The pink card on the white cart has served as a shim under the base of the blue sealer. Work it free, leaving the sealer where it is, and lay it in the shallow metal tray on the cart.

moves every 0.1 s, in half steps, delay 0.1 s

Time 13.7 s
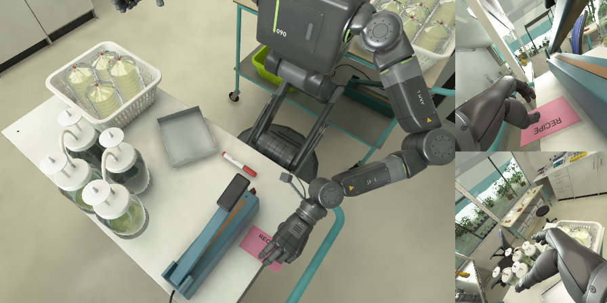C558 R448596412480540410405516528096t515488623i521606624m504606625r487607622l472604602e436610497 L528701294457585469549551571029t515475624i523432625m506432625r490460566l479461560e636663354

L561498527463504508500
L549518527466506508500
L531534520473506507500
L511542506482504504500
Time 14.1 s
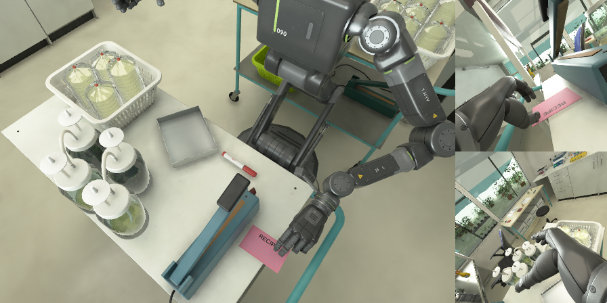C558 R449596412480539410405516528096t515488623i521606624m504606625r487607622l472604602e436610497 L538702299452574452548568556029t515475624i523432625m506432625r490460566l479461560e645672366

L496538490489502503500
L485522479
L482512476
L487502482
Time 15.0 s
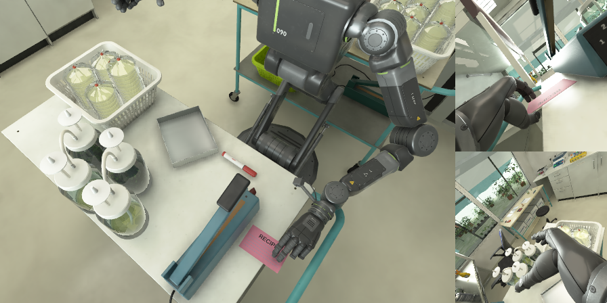C558 R448596412480539410405516528096t515488623i521606624m504606625r487607622l472604602e436610497 L536708295450569448548572550029t515475624i523432625m506432625r490460566l479461560e639680371

L500488500t500495500i500504500m500505500
L500486500t500496500i500504500m500505500
L500484500t500496500i500504500m500505500
L500484500t500496500i500504500m500505500e507486487
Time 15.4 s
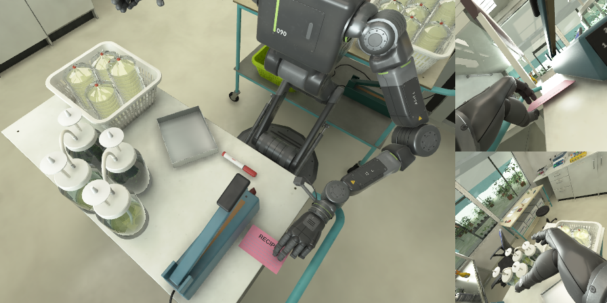C558 R448596412480539410405516528096t515488623i521606624m504606625r487607622l472604602e436610497 L536706295450569448548572550016t515469624i523437625m506439625r490460566l479461560e640678369

L500484500t500496500i500504500m500505500e507486487
L500484500t500496500i500504500m500505500e506486489
L500482500t499496500i500505500m500505500e506486492
L500482500t499496500i500505500m500505500e507484487
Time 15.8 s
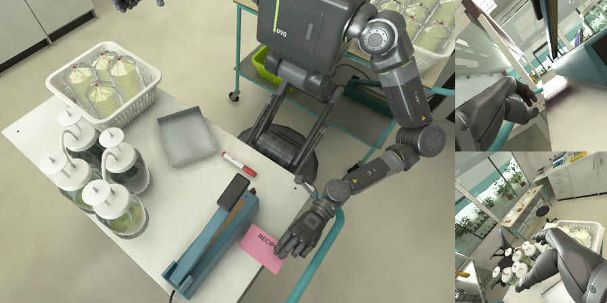C558 R448596412480539410405516528096t515488623i521606624m504606625r487607622l472604602e436610497 L536703295450569448548572550006t516464624i523442625m506445625r490460566l479461560e641675367

L500472500503500497500t500496500i500505500m500504500
L504460499506500494500t500500499i500505500m500501500
L513444501509500489500t501495498i500501499m500502498r500500499l500500499
L520438511514500486500t501491497i499502498m500504497r500500497l500500498
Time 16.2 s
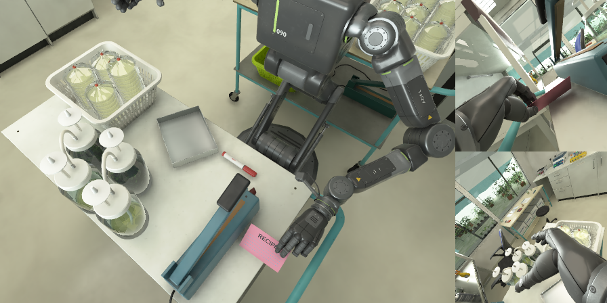C558 R448596412480540410405516528096t515488623i521606624m504606625r487607622l472604602e436610497 L537697295452572450549570552001t515463624i524447626m506448626r490460566l479461560e644666361

L527434521516498485500t501487496i499502498m500505497l500500497
L528444528516498485500t501489496i499504498r500500497
L518466521510498490500t501491497i499505498r500500497l501499498
L507486510r500500497l501499498
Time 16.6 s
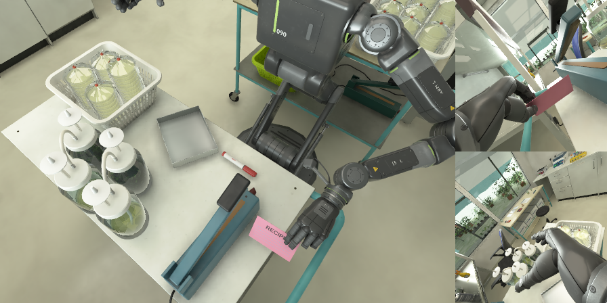C558 R448596412480539410405516528096t515488623i521606624m504606625r487607622l472604602e436610497 L542686299460581457555559559000t515460624i523446625m507448625r490460563l479460557e650650356

Lm499506497r500500497l501499498
hold
Lr500499497l500500498
hold
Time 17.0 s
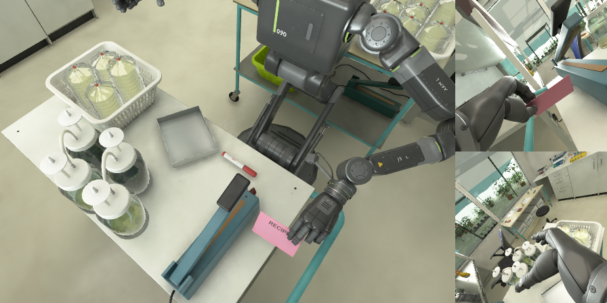C558 R448596412480540410405516528096t515488623i521606624m504606625r487607622l472604602e436610497 L542686299461581457555558560000t515460624i523446625m506448625r490460559l479459554e650650356

Lt500491497r500499498l500500498
hold
L499500501r500499498l500499498
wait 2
Lr499498499
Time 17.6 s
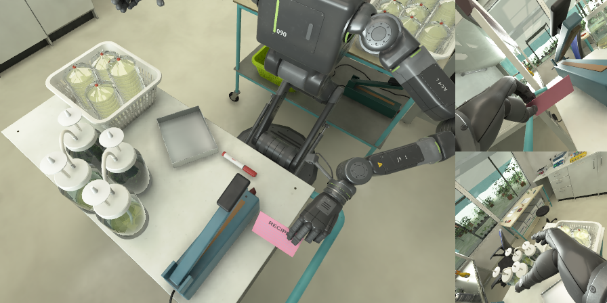C558 R448596412480540410405516528096t515488623i521606624m504606625r487607622l472604602e436610497 L542686299461581457555558560000t515460624i523446625m506448625r490457556l478458551e650650356

hold
L507494510503504497500
L520490528504512496500t500492498i499504499m500505498
L532484550506520492500t500493498
L539482568507526490500m499504498
L536478582509530489500
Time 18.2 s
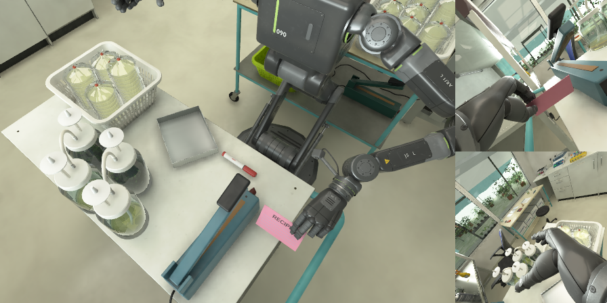C558 R448596412480540410405516528096t515488623i521606624m504606625r487607622l472604602e436610497 L546684306460584463563554556000t515461624i523446625m507448625r490457556l478458551e657640358

L524478595511534489500i500503499
L501480603510532490500m500504498
L477484605507530490500
L453490600504526493500t500493498
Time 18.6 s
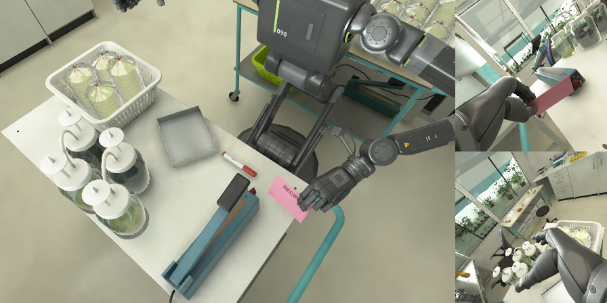C558 R449596412480539410405516528096t515488623i521606624m504606625r487607622l472604602e436610497 L550680325460589477577546544000t515461624i524446625m506448625r490457556l478458551e662629361

L432494593503524497500
L419498586501520499500e448566464
L410498583501518499500
L406496582501516501500
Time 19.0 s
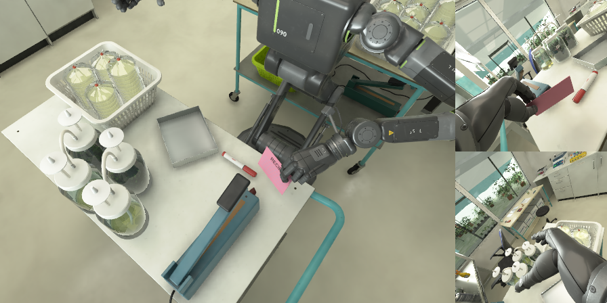C558 R449596412480539410405516528096t515488623i521606624m504606625r487607622l472604602e436610497 L536680344459590484584544532000t515461624i524446625m506448625r490457556l478458551e653641355

L406500579501516501500
L403502576499514504500
L401504570497510506500
L398506565499506507500
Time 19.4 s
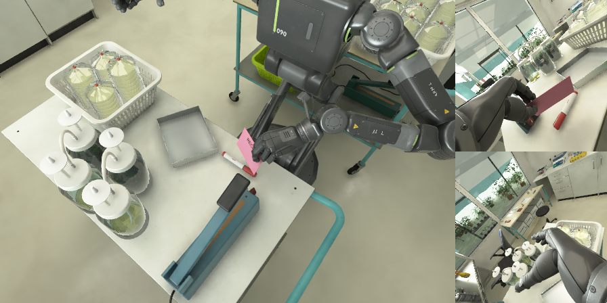C558 R448596412480540410405516528096t515488623i521606624m504606625r487607622l472604602e436610497 L517680359457589489586545523000t515461624i524446625m506448625r490457556l478458551e632659350

L394506557499502510500e380574504
L394508555499502513500
L394508552497500514500
L395510550499500513500
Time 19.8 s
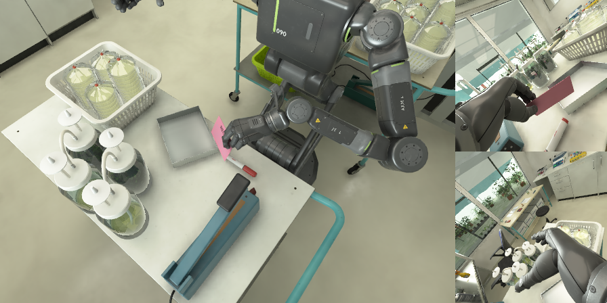C558 R448596412480540410405516528096t515488623i521606624m504606625r487607622l472604602e436610497 L496681371451586489584551520000t515461624i524446625m506448625r490457556l478458551e609673352

L395512550499500513500
L402512546499500513500e409540545
L414512541499500513500e422532543
L431514532497500511500e440524539
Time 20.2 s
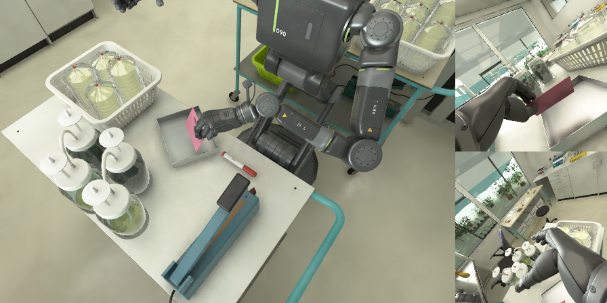C558 R448596412480540410405516528096t515488623i521606624m504606625r487607622l472604602e436610497 L475684381444582488579558520000t515461624i524446625m506448625r490457556l478458551e589681361

L446516525497500508500
L467510515
L487506507
L499500501
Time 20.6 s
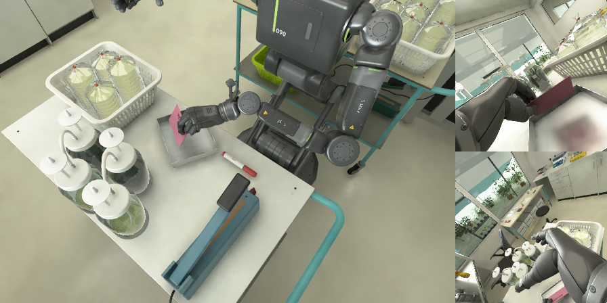C558 R448596412480539410405516528096t515488623i521606624m504606625r487607622l472604602e436610497 L465686385440579487577561519000t515461624i524446625m506448625r490457556l478458551e583684366

L503498500501500501500
hold
hold
L501498499t501493498
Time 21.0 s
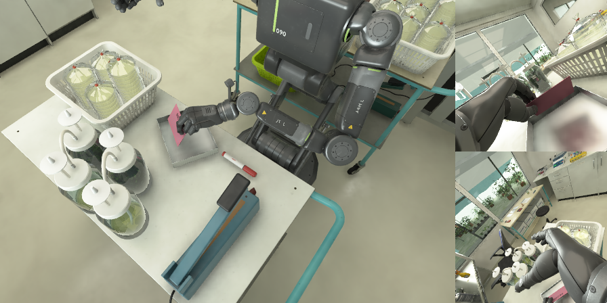C558 R448596412480539410405516528096t515488623i521606624m504606625r487607622l472604602e436610497 L465687385440579487576562519000t515461624i524446625m506448625r490457556l478458551e583684366

hold
L501510499500498500500
L499532499501496501500
L500548500503496500500
L501552501504496496500
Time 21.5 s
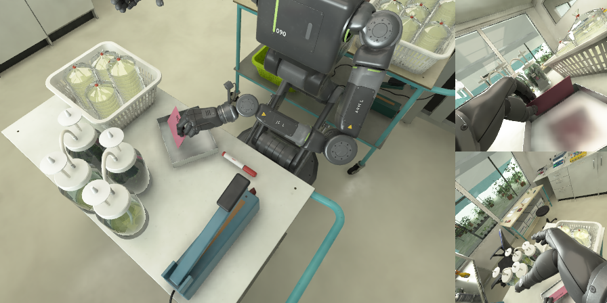C558 R448596412480540410405516528096t515488623i521606624m504606625r487607622l472604602e436610497 L464692385440579486576561521000t515461624i524446625m506448625r490457556l478458551e584687369

L508542503503498492500
L514532506501500487500
L516520504500500489500
hold
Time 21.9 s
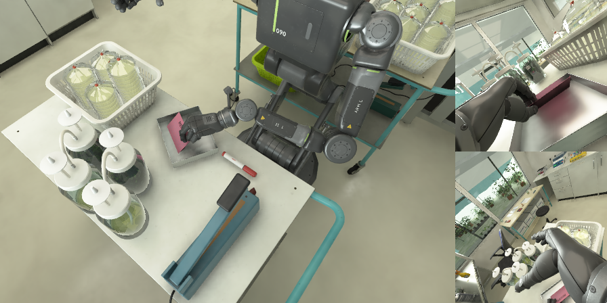C558 R448596412480539410405516528096t515488623i521606624m504606625r487607622l472604602e436610497 L466699386446583487580556523000t515461625i524446625m506448625r490457556l478458551e585688371

hold
hold
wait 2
L501504501497500492500t500496498i499502499m500502499e489490491
L503508506493500484500t499500500i500501500m500501500
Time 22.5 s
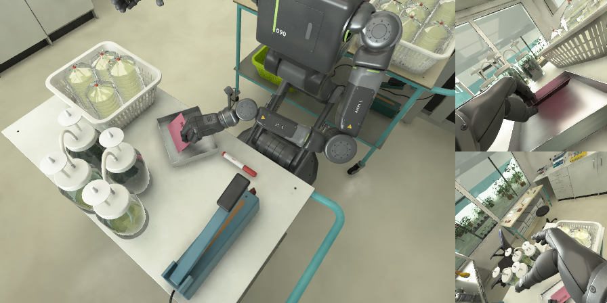C558 R448596412480539410405516528096t515488623i521606624m504606625r487607622l472604602e436610497 L467700386446583487580555523000t515462625i524446625m506448625r490457556l478458551e585688370

L506510509493500482500t500501500i500499500m500499500
L510512510493500482500i500498500m500498500
L516508510494500483500t500499500i500497500m500498500
L518504510497500486500t500500499i500497500m500498499
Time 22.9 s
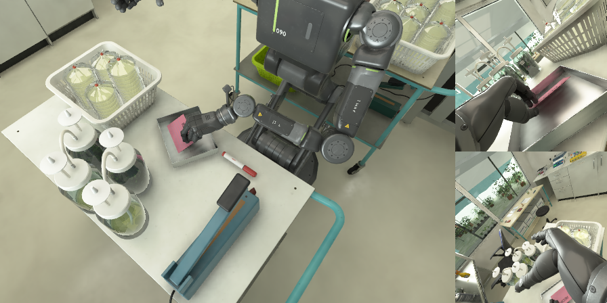C558 R448596412480539410405516528096t515488623i521606624m504606625r487607622l472604602e436610497 L468702388457588482586546520007t515467626i524444625m506444626r490457556l478458551e581686369

L518492510499500490500t500505499i500491500m500491499r500502504l500501503
L517478509497500494500t500510498i501486499m500486498
L514456506497500500500i500488500m500488500r500502507l501502506e493488487
L508446503499500504500t500504499i500495500m500495500l500501503e492486486
